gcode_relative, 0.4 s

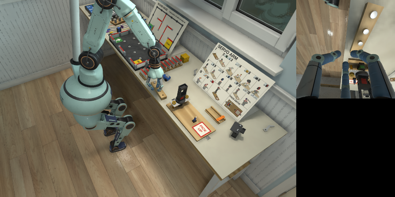R 277 -250 842, 0 -19 -98, 96 -28 5, 29, tips 0 -22 147, 20 11 146, -20 11 147. Base. Camera -144 -1023 1734, 28 60 -75, 91 -41 2

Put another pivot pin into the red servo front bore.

G91 G1 X28.4 Y12.0 Z-0.8 A-16.8 B-4.2 C-7.7 S28.6
